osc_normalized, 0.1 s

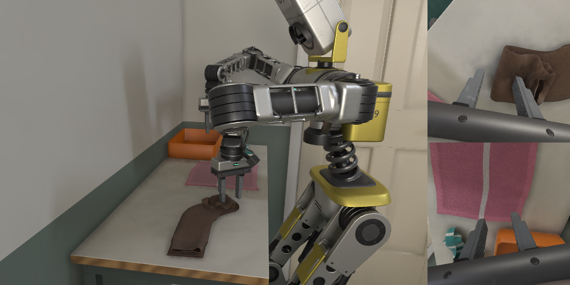R 350 -239 961, 0 0 -100, 98 18 0, 37. L 304 58 828, 0 0 -100, 90 45 0, 45. Base. Camera 377 919 1227, -2 -96 -26, -100 2 2

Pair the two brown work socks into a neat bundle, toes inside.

[0.000, 0.000, 0.000, 0.000, 0.000, 0.000, 0.33, 0.002, 0.000, -0.022, 0.000, 0.000, 0.000, 0.19, 0.000, 0.000, 0.000]
